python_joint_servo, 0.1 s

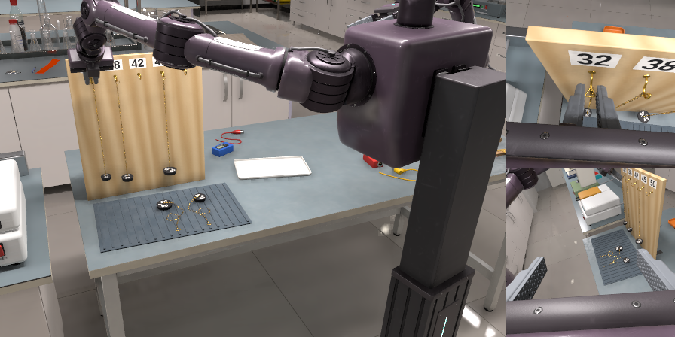R joints 20 56 39 142 -79 39 -75, 335 -150 1383, 31 89 -34, 91 -38 -17, 110. L joints 105 45 -107 38 -52 22 -97, 759 472 1227, 65 -13 -75, -20 -98 -1, 13. Torso joints 856. Base. Camera -581 857 1617, 73 -52 -45, -57 -82 2
right.servo_j([0.356, 0.983, 0.681, 2.472, -1.384, 0.677, -1.308])
right.gripper.move(0.110)
left.servo_j([1.841, 0.778, -1.870, 0.664, -0.911, 0.379, -1.702])
left.gripper.move(0.013)
torso.move(0.856)
base.move(0.000, 0.000, 0.000)

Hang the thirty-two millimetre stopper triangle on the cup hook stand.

left.gripper.move(0.010)
